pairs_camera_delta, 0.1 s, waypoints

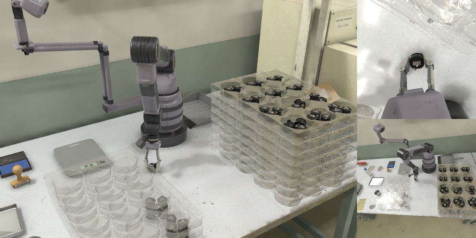R -98 176 1427, -4 95 31, -98 -10 19, 31. Camera 1621, 0 -89 -46

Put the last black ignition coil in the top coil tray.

position x=+1 y=-4 z=-3 rotation rx=-0.3 ry=-0.3 rz=-0.5 grip=-3
